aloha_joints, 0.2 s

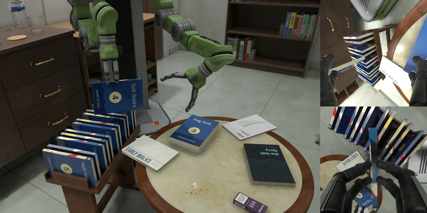R joints -10 -28 90 61 108 156 -58, 473 -149 728, 13 -5 -99, -99 4 -13, 7, tips 18 -11 146, 18 12 146, -18 12 146, -18 -11 145. L joints 7 24 45 21 105 -153 -70, 536 107 647, -34 -63 -70, 58 44 -68, 126, tips 19 83 142, 18 -83 141, -18 -82 141, -18 83 141. Torso joints 452. Base. Camera 1478 -254 1150, -83 26 -49, 31 95 -4
[0.127, 0.420, 0.785, 0.371, 1.825, -2.671, -1.213, 1.00, 0.019, 0.083, 0.142, 0.018, -0.083, 0.141, -0.018, -0.082, 0.141, -0.018, 0.083, 0.141, -0.166, -0.480, 1.570, 1.057, 1.891, 2.730, -1.007, 0.06, 0.018, -0.011, 0.146, 0.018, 0.012, 0.146, -0.018, 0.012, 0.146, -0.018, -0.011, 0.145, 0.452, 0.000, 0.000, 0.000]

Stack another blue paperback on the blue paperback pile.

[0.127, 0.402, 0.835, 0.267, 1.952, -2.679, -1.182, 1.00, 0.019, 0.083, 0.141, 0.018, -0.084, 0.141, -0.018, -0.083, 0.141, -0.018, 0.083, 0.141, -0.202, -0.503, 1.550, 1.138, 1.917, 2.694, -1.184, 0.00, 0.018, 0.012, 0.134, 0.018, -0.020, 0.127, -0.018, -0.021, 0.127, -0.018, 0.020, 0.127, 0.451, 0.000, 0.000, 0.000]
